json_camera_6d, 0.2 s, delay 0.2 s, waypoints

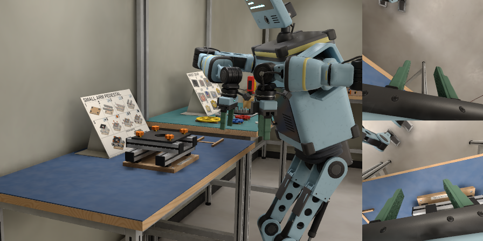R 188 19 1898, -7 98 21, -41 16 -90, 80. L 280 48 1542, -1 98 18, 13 18 -98, 48. Base. Camera 525, 1 -98 -17
{"right": {"position": [0.188, 0.019, 1.898], "rotation": [0.908, 0.150, -0.392, -0.414, 0.160, -0.896], "gripper": 0.080}, "left": {"position": [0.280, 0.048, 1.542], "rotation": [0.992, -0.015, 0.127, 0.128, 0.176, -0.976], "gripper": 0.048}, "base": [0.000, 0.000, 0.000]}

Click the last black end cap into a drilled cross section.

{"right": {"position": [0.201, 0.016, 1.891], "rotation": [0.911, 0.093, -0.403, -0.413, 0.163, -0.896], "gripper": 0.080}, "left": {"position": [0.280, 0.048, 1.542], "rotation": [0.992, -0.016, 0.127, 0.128, 0.176, -0.976], "gripper": 0.048}, "base": [0.000, 0.000, 0.000]}
